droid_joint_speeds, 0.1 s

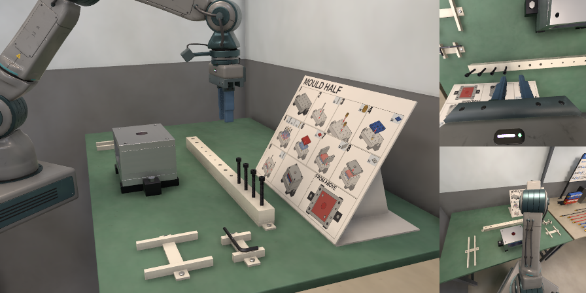R joints 53 33 -18 79 10 70 -32, 302 -518 1049, 0 0 -100, 65 76 0, 26. Torso joints 509. Base. Camera -532 -1006 1263, 82 50 -29, 51 -86 -3

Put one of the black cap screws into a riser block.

[0.13, 0.40, 0.05, -0.16, 0.09, -0.24, -0.10, 0.76, 0.000, 0.000, 0.000, 0.00]
